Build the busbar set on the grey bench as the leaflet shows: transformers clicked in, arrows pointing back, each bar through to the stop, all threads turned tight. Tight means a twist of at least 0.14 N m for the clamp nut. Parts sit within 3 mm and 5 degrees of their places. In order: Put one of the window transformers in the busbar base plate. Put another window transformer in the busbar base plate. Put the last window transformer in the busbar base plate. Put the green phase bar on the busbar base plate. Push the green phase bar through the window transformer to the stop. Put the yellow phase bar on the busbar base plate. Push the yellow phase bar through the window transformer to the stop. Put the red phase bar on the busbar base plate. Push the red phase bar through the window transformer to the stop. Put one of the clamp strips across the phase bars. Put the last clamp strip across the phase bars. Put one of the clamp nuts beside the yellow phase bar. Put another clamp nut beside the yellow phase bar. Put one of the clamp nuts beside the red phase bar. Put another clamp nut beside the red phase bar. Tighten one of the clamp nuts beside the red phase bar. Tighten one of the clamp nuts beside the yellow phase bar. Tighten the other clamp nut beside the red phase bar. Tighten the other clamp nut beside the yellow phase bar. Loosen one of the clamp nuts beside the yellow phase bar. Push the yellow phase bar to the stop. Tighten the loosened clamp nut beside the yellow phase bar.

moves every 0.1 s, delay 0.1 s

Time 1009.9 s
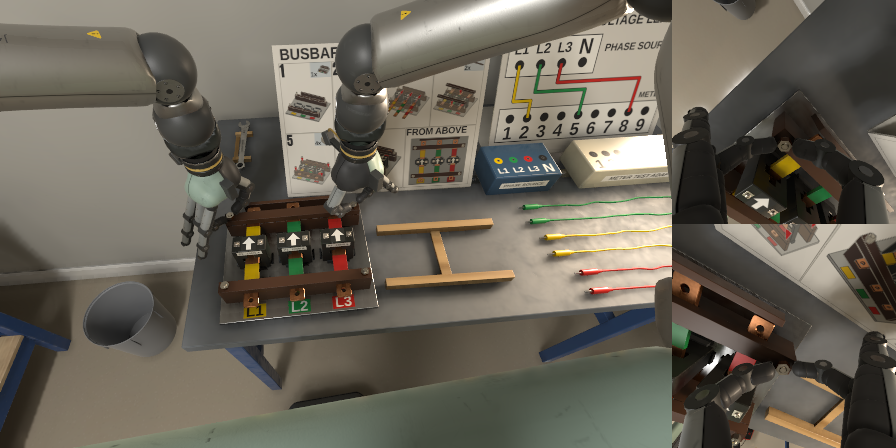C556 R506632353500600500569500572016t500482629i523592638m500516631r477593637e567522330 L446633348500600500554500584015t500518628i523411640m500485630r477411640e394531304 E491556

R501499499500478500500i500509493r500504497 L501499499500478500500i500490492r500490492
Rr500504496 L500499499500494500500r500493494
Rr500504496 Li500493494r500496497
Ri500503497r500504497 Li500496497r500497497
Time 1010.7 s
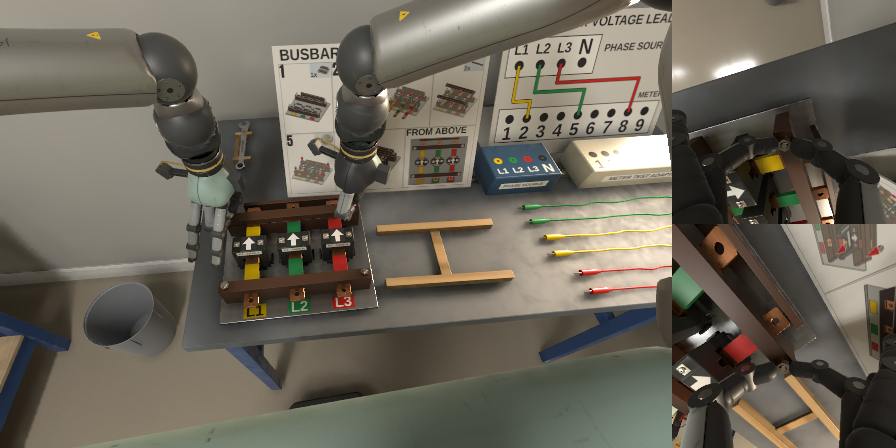C556 R506632353500600500545500589010t500485629i523602630m500512631r477598633e566520330 L446634348500600500527500596010t500515629i523399630m500487631r477398630e393533304 E491556

R501500499500506500500t500502498i500499501m500496497r500504497 L500500499500506500500t500498498i500502502m500505497r500502502
R501500499500509500500t500505496i500495505m500491494r500501499 L500500499500509500500t500495496i500505504m500510494r500506505
R500500499500516500500t500508495i500494505m500488492r500497502 L501499499500516500500t500492495i500506505m500513492r500506505
R500499499500525500500i500494505m500489493r500494505 L501499499501525500500t500493496i500506505m500511493r500506505
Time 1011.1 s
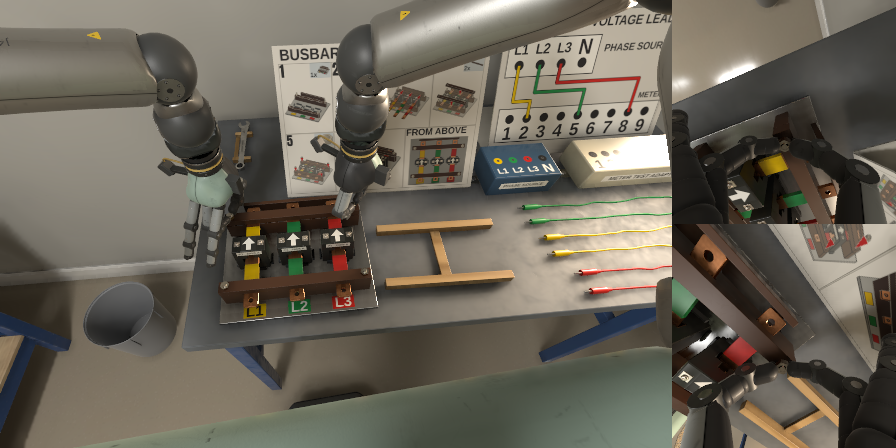C556 R506632353500600500555500583008t500485628i523600632m500510630r477599632e566521330 L446634347500600500538500592008t500514628i523401632m500488630r477401632e393532304 E491556

R500499499500536500500t500508496i500494505m500488493r500494505 L500499499501536500500t500492496i500506505m500512493r500506505e506491501
R500499498500548500500i500493505r500493505 L500498499500548500500i500507505r500507505
R500499498500556500500i500493505 L500499499500556500500i500507504r500507505
R500499498500559500500i500495504m500487493e503512503 L500499500500559500500i500507504
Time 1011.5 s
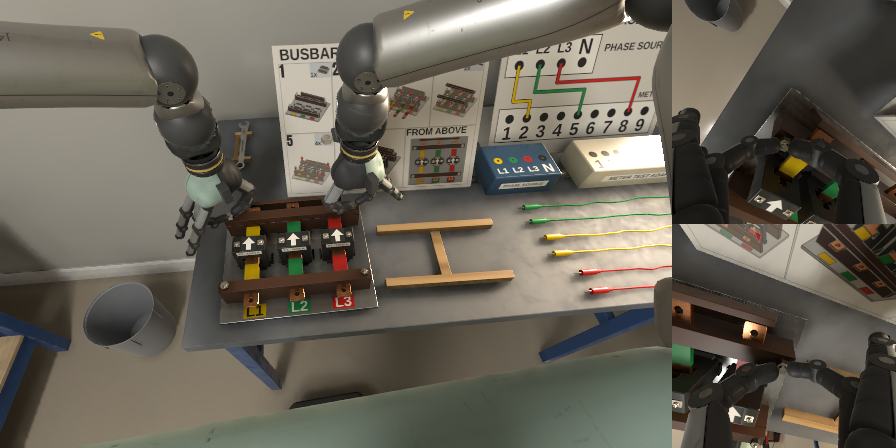C556 R506632353500600500593500537007t500486628i523592638m500511630r477591638e569525331 L446634348500600500584500554007t500514628i523409638m500489630r477409638e395529304 E491556

R500500498500560500500i500495503r500495503 L500499499500560500500i500507504r500505503
R500500498499560500500i500498501r500495503 L500499499500560499500i500507504r500503502e510486501
R500500499499559500500 L500499500500559499500i500507504
R500500499500559500500i500504497m500487492r500496502 L500499500500559500500i500506503r500502501
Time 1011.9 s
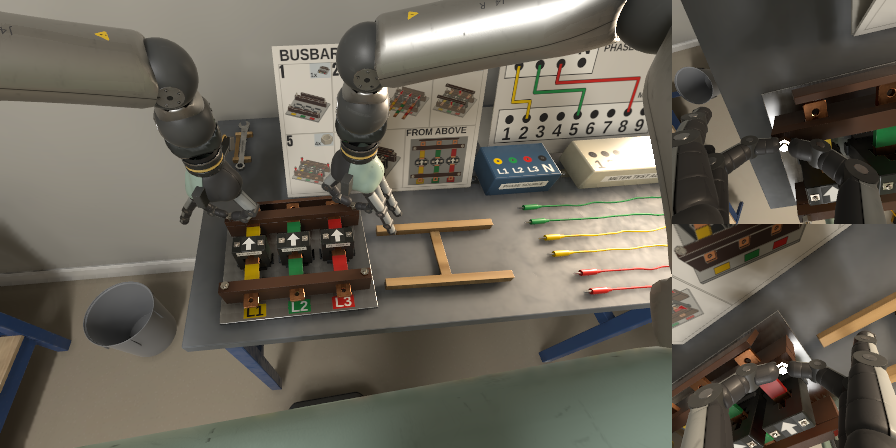C556 R506632353500600500587500451007t500486628i523584643m500511631r477586642e571530332 L446634348500600500595500468007t500513628i523417643m500489630r477413641e398524304 E491556

R500500499500546500500 L500499499500546500500r500501500
R500500499500522500500 L500499499500522500500
R500499499500506499500r500497501 Lr500502501
Lr500504502
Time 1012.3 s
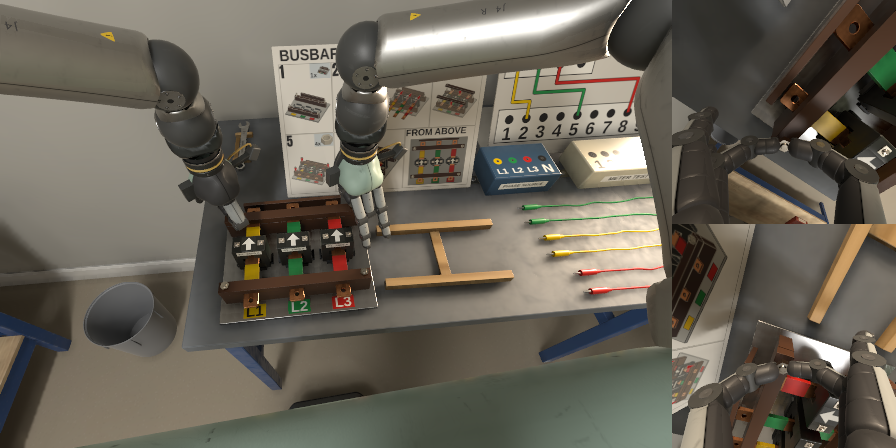C556 R506633353500600500550500414007t500486628i523583643m500511631r477583643e572534332 L446634348500600500566500425007t500513628i523421645m500489630r477415642e401520304 E491556

Rr500497501
R500500499500498501500t500504498i500503498m500493496r500499500 L500499499500498500500t500496498m500506497r500501500
R500500499500495501500t500499500i500501500m500499500r500502499 L500499499500495500500t500500499m500501500r500497499
R500500499500485500500m500501500e495496500 L500499499500485500500t500501500m500499500
